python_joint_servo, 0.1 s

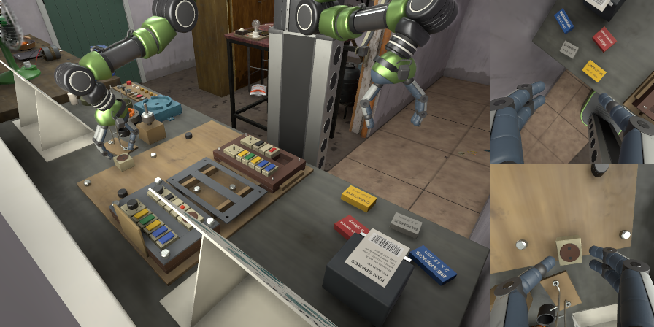R joints 7 23 56 4 -113 7, 543 -274 72, 10 -2 -100, 97 -24 10, 50, tips 0 -34 145, 12 33 146, -12 33 147. L joints 65 -28 134 33 -114 53, 232 395 216, 17 27 -95, 39 -90 -19, 80, tips 0 49 146, 12 -48 147, -12 -48 147. Torso joints 841. Base. Camera 941 479 558, -66 -48 -59, -57 82 -3
right.servo_j([0.129, 0.409, 0.969, 0.074, -1.975, 0.115])
right.gripper.move(0.050)
right.move_thumb(0.000, -0.034, 0.145)
right.move_index(0.012, 0.033, 0.146)
right.move_middle(-0.012, 0.033, 0.147)
left.servo_j([1.126, -0.485, 2.333, 0.581, -1.985, 0.932])
left.gripper.move(0.080)
left.move_thumb(0.000, 0.049, 0.146)
left.move_index(0.012, -0.048, 0.147)
left.move_middle(-0.012, -0.048, 0.147)
torso.move(0.841)
base.move(0.000, 0.000, 0.000)

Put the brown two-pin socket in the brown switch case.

right.servo_j([0.129, 0.509, 0.753, 0.073, -1.938, 0.102])
left.servo_j([1.124, -0.484, 2.333, 0.581, -1.984, 0.934])
left.move_thumb(0.000, 0.048, 0.146)
